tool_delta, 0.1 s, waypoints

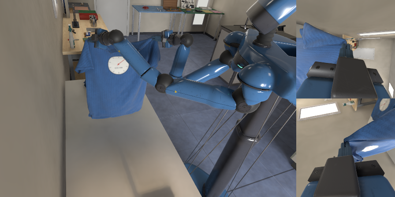R 78 396 1159, -76 22 61, 19 97 -12, 2. L -279 401 1035, -70 34 62, 2 -87 50, 3. Base. Camera 1061, 6 60 80, 99 -10 0

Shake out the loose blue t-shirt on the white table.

R499502500500500500498 L500499499500500500497 B500500500
